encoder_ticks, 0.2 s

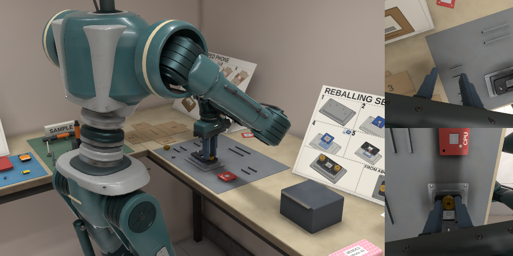R joints 47 25 -76 108 -128 95 166, 349 -55 45, -1 0 -100, -100 -1 1, 23. L joints 45 23 -45 94 -132 99 3, 502 115 115, 13 -13 -98, -69 -73 1, 40. Torso joints 477. Base. Camera -632 -934 638, 67 65 -35, 69 -72 -2
2583,2334,1185,3278,595,3134,3935,23,2554,2313,1531,3113,541,3169,2077,40,477,0,0,2048

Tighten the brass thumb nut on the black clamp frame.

2583,2334,1185,3278,595,3135,3934,18,2555,2313,1531,3112,541,3170,2077,40,477,0,0,2048
